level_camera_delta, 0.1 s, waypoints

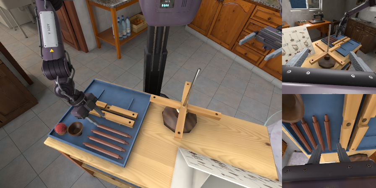R -190 592 338, 48 86 -16, 34 -1 94, 40. L 471 329 517, -87 26 -41, -43 0 90, 110. Base. Camera 690, 1 77 64, 100 -1 0

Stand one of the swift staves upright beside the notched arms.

R507517498500500501487 L500500500 B500500500
